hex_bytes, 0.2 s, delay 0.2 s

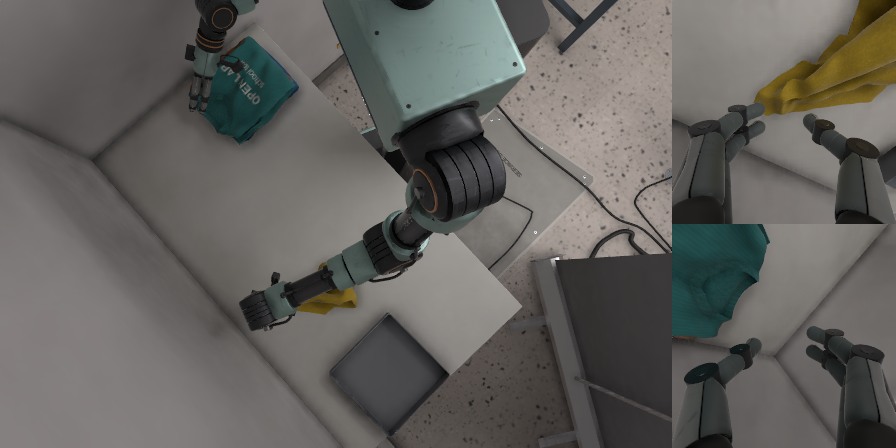R -330 1115 423, -35 76 -54, 9 -55 -83, 50, tips 0 -34 145, 12 33 147, -12 33 146. L -157 1258 -78, 1 100 0, 95 -1 -30, 42, tips 0 30 146, 12 -29 147, -12 -29 147. Base. Camera 1322, 0 99 10, 100 0 0

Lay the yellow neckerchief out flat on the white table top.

8008008008008008009AB8008008008008008008008008008087F1866800800800ABB800800800800800800800800800800800800
